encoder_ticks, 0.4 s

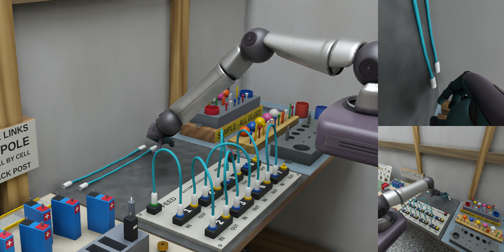R joints 10 91 30 54 55 -54 -117, 747 -102 49, 1 -76 -65, 100 2 -1, 12, tips 15 28 124, 15 66 125, 6 44 74, -10 40 66, -21 39 59. Torso joints 887. Base. Camera -196 1218 714, 51 -79 -35, -83 -55 3
2164,3086,2392,2659,2674,1430,713,12,15,28,124,15,66,125,6,44,74,-10,40,66,-21,39,59,887,0,0,2048

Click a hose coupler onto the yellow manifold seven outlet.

2162,3091,2393,2650,2676,1433,707,12,15,28,124,15,66,125,6,44,74,-10,40,67,-21,39,59,887,22,0,2048
